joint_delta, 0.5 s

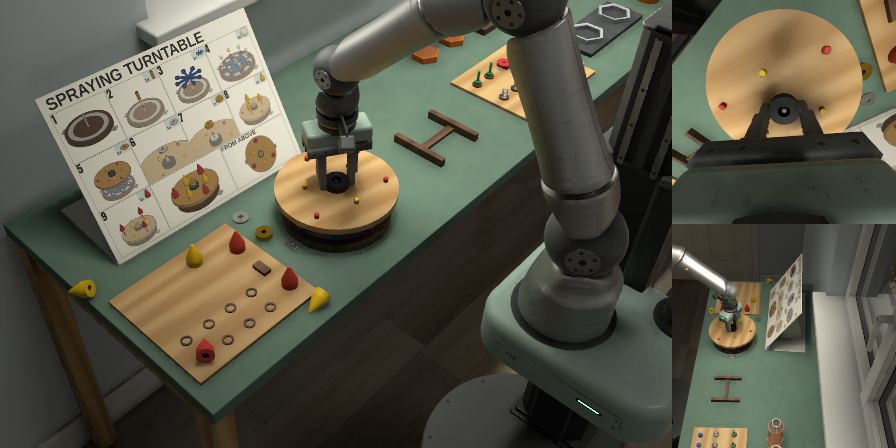R joints 65 18 -18 117 7 46 -145, 113 -424 82, 0 0 -100, 85 -53 0, 40. Torso joints 356. Camera 882 282 978, -53 -49 -69, -68 73 1

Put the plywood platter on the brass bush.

R505520505512510469492490
